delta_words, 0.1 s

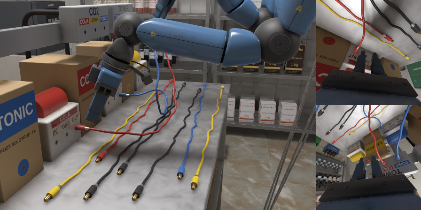R 7 56 1147, -45 86 26, -59 -6 -81, 21. L -157 273 750, -42 90 -5, 13 1 -99, 21. Base. Camera 364, 0 31 95, 100 0 0

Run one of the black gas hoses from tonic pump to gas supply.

R right 19 down 17 away 19 tipnear 1 cw 9 L right 9 up 6 near 12 ccw 9 B500500500
